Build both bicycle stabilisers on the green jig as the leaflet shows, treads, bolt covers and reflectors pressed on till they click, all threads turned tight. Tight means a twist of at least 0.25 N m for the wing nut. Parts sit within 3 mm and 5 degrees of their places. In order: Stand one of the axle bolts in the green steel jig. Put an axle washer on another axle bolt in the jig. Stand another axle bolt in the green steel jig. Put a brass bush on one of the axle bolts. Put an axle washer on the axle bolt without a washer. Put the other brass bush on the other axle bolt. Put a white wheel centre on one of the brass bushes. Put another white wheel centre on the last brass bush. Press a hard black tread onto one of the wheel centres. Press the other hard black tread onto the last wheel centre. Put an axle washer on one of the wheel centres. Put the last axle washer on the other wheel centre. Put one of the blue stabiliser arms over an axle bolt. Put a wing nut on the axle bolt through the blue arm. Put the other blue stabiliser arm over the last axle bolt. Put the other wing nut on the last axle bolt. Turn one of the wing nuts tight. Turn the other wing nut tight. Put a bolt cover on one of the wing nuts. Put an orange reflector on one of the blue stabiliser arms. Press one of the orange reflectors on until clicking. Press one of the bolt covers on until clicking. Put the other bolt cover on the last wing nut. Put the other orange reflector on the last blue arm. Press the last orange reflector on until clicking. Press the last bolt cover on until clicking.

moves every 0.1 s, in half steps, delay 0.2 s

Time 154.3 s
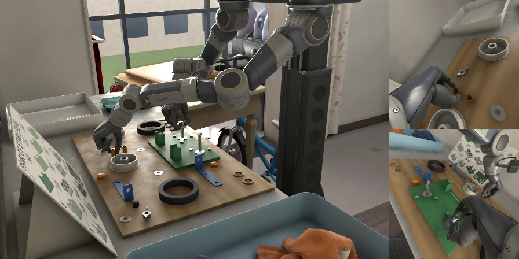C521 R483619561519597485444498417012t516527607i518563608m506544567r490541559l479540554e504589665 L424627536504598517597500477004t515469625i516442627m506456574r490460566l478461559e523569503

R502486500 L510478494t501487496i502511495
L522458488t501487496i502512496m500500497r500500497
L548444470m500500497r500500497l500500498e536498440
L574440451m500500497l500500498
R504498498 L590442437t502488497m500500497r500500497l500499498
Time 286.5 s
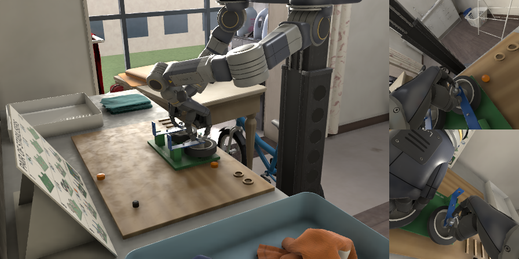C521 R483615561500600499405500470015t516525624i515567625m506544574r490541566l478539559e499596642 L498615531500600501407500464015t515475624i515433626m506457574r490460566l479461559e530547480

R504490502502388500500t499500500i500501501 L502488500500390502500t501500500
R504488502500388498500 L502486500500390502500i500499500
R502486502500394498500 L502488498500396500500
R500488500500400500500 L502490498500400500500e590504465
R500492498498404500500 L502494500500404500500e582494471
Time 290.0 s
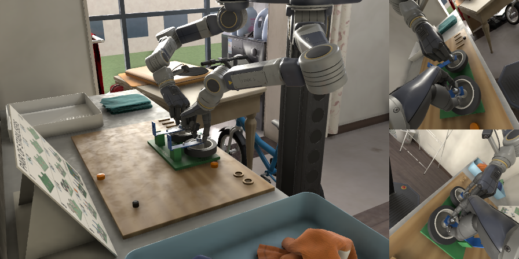C521 R483615562500600500553500415015t515526624i515569625m506544574r490541566l478539559e469555657 L498615530501600499560499420015t516474624i515432625m506456574r490460566l479461559e570546460

R502500502500586500500e556580526 L502498502500588500500
R502500502500590500500 L502498502500590500500
R502500502500592500500t501500500 L502498502500594500500t498500501
R500500502500600502500 L502500502500600500500t498499501
R500500502502610502500 L502500502500608500500i501502500e398480551
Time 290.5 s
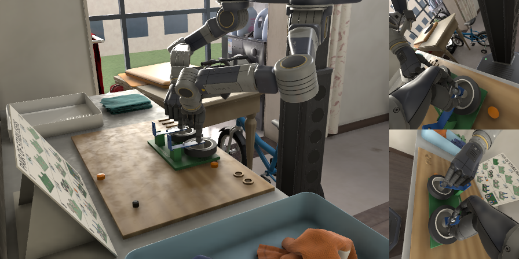C521 R483615562501600500469500405015t516526624i515568625m506544574r490541566l478539559e484573665 L498615531500600500475500403016t515475624i515432625m506456574r490460566l479461559e552553467

R500498502502614502500 L502500502500612500500e398462557
R500498502500612502500 L502500500498610500500t498498499i500501500
R502500504502576500500 L502498500498574500500e444478542
R504500504504490500500 L502496500498488500500
R502494502504418502500t500501499e465450582 L502492500500418502500t499498499
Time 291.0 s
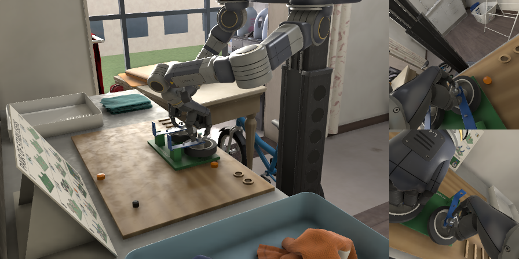C521 R483615562500600499406500465015t516525625i515568625m506543574r490541566l478539559e495593646 L498615531500600500409500459015t515475625i515433625m506457574r490460566l479461559e532547479

R502490502502388500500t499500500 L502488500500388502500t500499499i500499500
R504488502502384500500i500501500 L502486500500386500500t502501500
R504488502500392498500 L502486500500394500500e598518453
R502490502500400498500 L502488498500402500500e590504461
R500492502498404498500 L502492500500406500500e584498469
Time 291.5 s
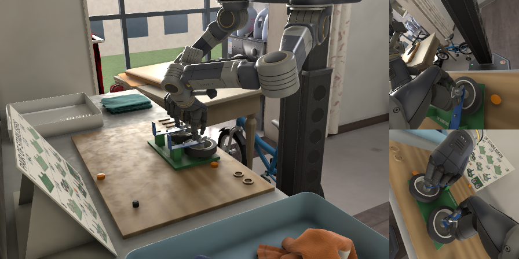C521 R483613562499600501459501409015t515526624i515568625m506543574r490541566l478539559e487580660 L498612531500600500466500406014t514473624i515432625m506457574r490460566l479461559e547551469

R500494500498406498500e458442488 L502496500500408500500e576492477
R500494498498410500500 L502498500500410502500
R502496498498414498500 L502500500500414502500
R502498498498418498500 L504500502502420500500e544516498
R502500500500420500500 L502500502502422500500e544570516
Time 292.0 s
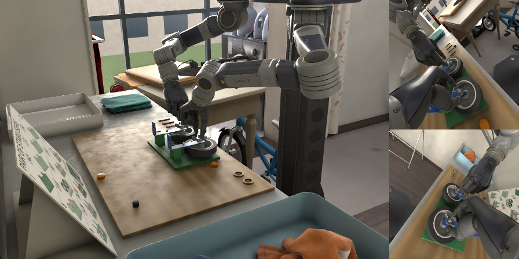C521 R483611562499600501543501410015t515526625i515568625m506544574r490541566l478539559e475561662 L498611530500600499550499413015t515474624i515432625m506457574r490460566l479461559e569549461

R502500500500418500500 L500498500500418500500e534590528
R502498500500416500500 L500498500498416500500
R502498500500412500500e471478414 L500498500498410500500
R502500502500398500500e471462400 L500500500498396500500
R502502502500386500500e477456386 L500502498498384500500
